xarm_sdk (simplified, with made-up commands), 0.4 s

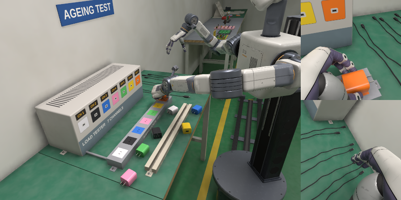R 356 -484 210, 0 0 -100, 100 0 0, 96, tips 15 -12 123, 21 106 124, 4 106 125, -13 107 122, -28 104 102. L 529 -154 59, -34 -48 -81, -82 58 0, 34, tips 15 -21 124, 24 -69 126, 6 -70 125, -10 -40 59, -21 -39 53. Base. Camera 725 856 608, -10 -87 -49, -99 16 -7
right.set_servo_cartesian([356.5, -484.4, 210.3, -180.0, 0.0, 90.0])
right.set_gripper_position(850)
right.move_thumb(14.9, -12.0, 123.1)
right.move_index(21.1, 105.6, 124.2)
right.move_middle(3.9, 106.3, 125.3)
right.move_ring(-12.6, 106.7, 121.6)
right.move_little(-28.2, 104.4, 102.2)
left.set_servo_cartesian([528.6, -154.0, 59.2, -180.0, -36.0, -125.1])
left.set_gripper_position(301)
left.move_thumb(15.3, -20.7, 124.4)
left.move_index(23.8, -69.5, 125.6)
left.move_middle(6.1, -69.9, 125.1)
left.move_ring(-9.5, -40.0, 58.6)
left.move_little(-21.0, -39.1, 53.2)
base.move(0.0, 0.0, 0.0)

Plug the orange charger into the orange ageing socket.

right.set_servo_cartesian([356.4, -484.4, 210.4, -180.0, 0.0, 90.0])
left.set_servo_cartesian([528.2, -154.1, 104.1, -176.3, -32.4, -130.6])
left.set_gripper_position(169)
left.move_thumb(18.3, -52.5, 114.3)
left.move_index(21.8, -51.7, 120.5)
left.move_middle(5.5, -55.2, 120.0)
left.move_ring(-10.0, -41.4, 56.6)
left.move_little(-20.9, -40.1, 51.4)
base.move(0.0, -0.1, 0.0)
